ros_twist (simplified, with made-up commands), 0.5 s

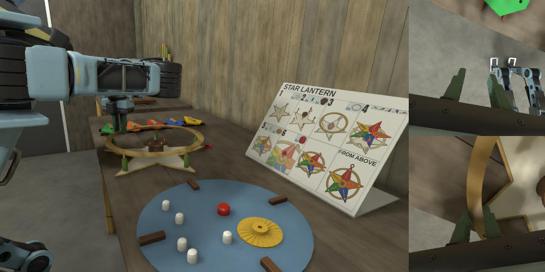R 433 59 68, 1 -1 -100, 35 -94 1, 22. L 350 335 155, -1 0 -100, -21 -98 0, 40. Base. Camera -8 -780 338, 70 65 -30, 68 -73 3

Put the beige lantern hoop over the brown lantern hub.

right_twist: {linear: {x: 0.000, y: 0.000, z: -0.027}, angular: {x: 0.00, y: 0.00, z: 0.00}}
right_gripper: {position: 0.000}
left_twist: {linear: {x: 0.000, y: 0.000, z: 0.000}, angular: {x: 0.00, y: 0.00, z: 0.00}}
left_gripper: {position: 0.040}
cmd_vel: {linear: {x: 0.000, y: 0.000}, angular: {z: 0.000}}
